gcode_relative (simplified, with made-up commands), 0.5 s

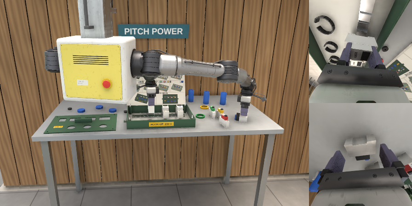R 445 -729 61, 0 0 -100, -98 19 0, 94. L 383 -163 103, -1 -1 -100, 97 25 -1, 45. Base. Camera -1077 -449 614, 93 17 -33, 18 -98 0

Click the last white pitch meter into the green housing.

T2 G91 G1 X0.8 Y-0.3 Z-14.2 A0.0 B0.0 C0.0 S34.9
